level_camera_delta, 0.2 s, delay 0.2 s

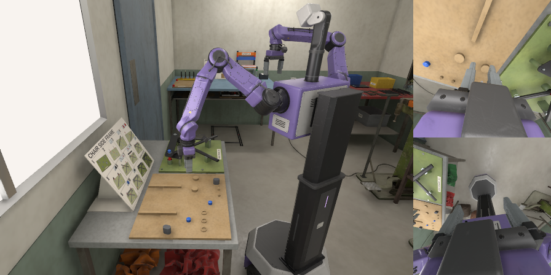R 389 238 1455, 0 100 0, 88 0 47, 94. L -82 607 988, 0 100 1, -25 -1 97, 30. Base. Camera 702, 0 41 91, 100 -1 0

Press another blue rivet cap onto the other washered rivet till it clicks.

R500500500 L566525400500506500500 B500500500
